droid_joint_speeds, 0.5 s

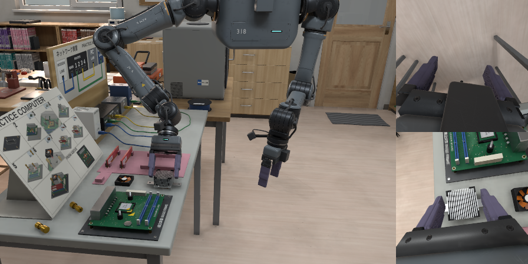R joints 12 72 -66 115 11 -47 -97, 416 -374 824, 66 -12 -74, -18 -98 1, 71. L joints 1 -7 -28 90 -6 -91 84, 390 -17 779, 1 -12 -99, 77 -63 9, 94. Torso joints 478. Base. Camera 1406 -369 1360, -92 10 -37, 10 99 1

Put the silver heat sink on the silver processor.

[0.01, 0.03, 0.02, 0.03, -0.06, -0.01, 0.05, 0.51, 0.00, 0.00, 0.00, 0.00, 0.00, 0.00, 0.00, 0.00, 0.000, 0.000, 0.000, 0.000]
